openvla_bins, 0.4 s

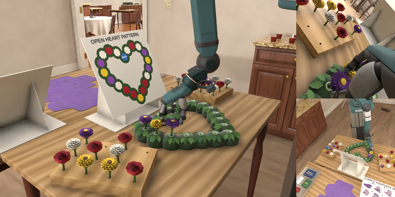R 85 80 886, 1 93 38, -100 3 -5, 27, tips 15 17 125, 15 74 125, 6 44 66. Camera 506, -1 -93 -38

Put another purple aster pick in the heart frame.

128 133 130 128 128 128 31 128 128 128 128 128 128 128 128 128
